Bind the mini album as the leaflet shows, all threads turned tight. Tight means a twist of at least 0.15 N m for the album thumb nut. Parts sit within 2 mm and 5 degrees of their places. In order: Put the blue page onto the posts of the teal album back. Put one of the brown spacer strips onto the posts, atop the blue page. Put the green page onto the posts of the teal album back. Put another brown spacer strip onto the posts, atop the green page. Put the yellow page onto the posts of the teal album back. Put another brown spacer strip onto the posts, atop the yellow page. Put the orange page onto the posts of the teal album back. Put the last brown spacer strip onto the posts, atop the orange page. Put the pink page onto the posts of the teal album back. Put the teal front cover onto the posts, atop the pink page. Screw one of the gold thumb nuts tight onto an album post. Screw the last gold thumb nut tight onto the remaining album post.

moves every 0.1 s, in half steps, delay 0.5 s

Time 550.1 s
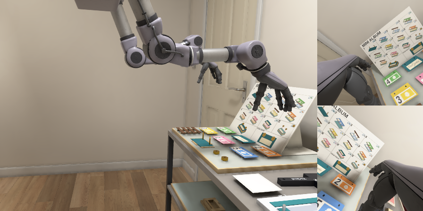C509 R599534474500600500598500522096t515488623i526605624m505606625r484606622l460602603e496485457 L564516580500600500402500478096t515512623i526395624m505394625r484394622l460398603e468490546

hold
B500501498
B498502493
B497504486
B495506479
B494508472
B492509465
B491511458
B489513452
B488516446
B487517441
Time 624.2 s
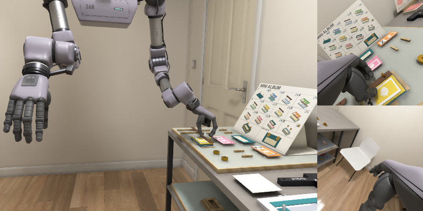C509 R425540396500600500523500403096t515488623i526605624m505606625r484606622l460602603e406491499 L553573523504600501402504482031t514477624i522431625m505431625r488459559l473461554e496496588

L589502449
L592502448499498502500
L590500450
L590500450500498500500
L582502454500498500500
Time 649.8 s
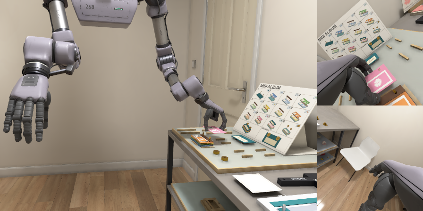C509 R425540396500600500523500403096t515488623i526605624m505606625r484606622l460602603e406491499 L557567524502600500402502478057t515490625i524418625m505419625r488458557l472461552e499494590

hold
hold
hold
hold
hold
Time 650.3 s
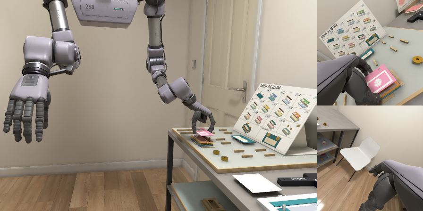C509 R425540396500600500523500403096t515488623i526605624m505606625r484606622l460602603e406491499 L548569522502600501402502478057t515490625i524418625m505419625r488458557l472461552e492496588

hold
L500502500
L500506500500502500500
L500506500
L499506502500502500500
L499508502500502500500
L500510500
L500510500
L500512500
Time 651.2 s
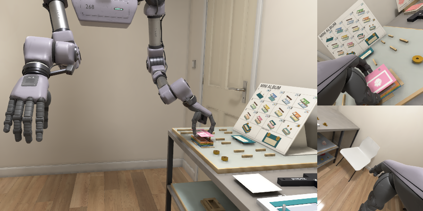C509 R425540396500600500523500403096t515488623i526605624m505606625r484606622l460602603e406491499 L548570522501600500402501479057t515490625i524418625m505419625r488458557l472461552e492496588

L500514500
L500512500
L500510500t499493499m500503500
L500508500
hold
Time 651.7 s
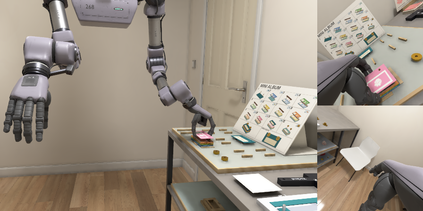C509 R425540396500600500523500403096t515488623i526605624m505606625r484606622l460602603e406491499 L548573522501600500402501480057t515490625i524418625m505419625r488458557l472461552e492496587

L500502500
hold
hold
Lt501495500i500502500
Lt500498500i500501500m500501500
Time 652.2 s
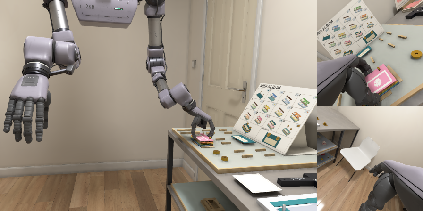C509 R425540396500600500523500403096t515488623i526605624m505606625r484606622l460602603e406491499 L548576522501600500402501480057t514490624i524418625m505418625r488458557l472461552e492497586

Lt500501500i500499500m500499500
hold
Lt500501500i500499500m500499500
Lt500501500i500499500m500499500
Lt500503500i500497500m500497500
Lt500504500i500495500m500495500r500501503l500501502
Lt501503500r500501505l500501504
